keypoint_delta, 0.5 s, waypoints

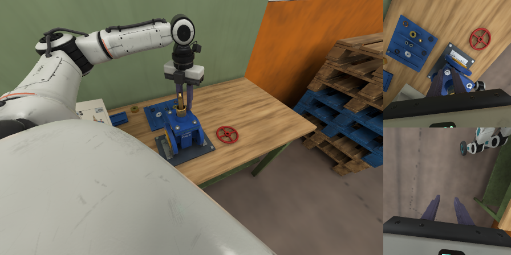R 650 202 -219, 0 100 0, -44 0 90, 45. L -26 344 424, 0 100 0, 92 0 -39, 26. Base. Head 40 49. Camera 1330, 0 75 66, 100 0 0

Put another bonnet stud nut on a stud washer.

L500484500501500501501500501 B500500500
